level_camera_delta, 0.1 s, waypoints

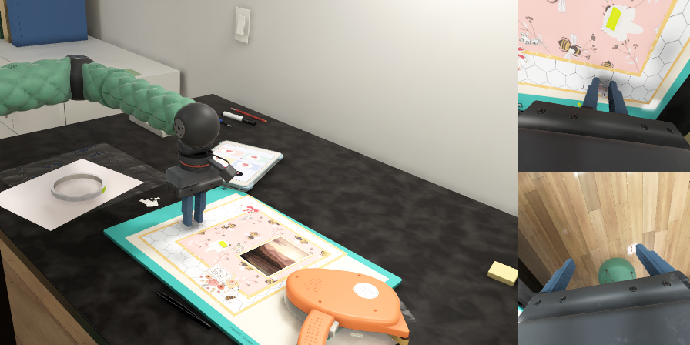R -310 430 129, 0 100 0, -71 0 -71, 110. L -96 574 941, -2 100 -2, -73 -3 -68, 18. Camera 603, 3 44 90, 100 -8 0

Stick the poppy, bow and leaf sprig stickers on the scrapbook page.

R500500500500500500500 L500498499501500499499
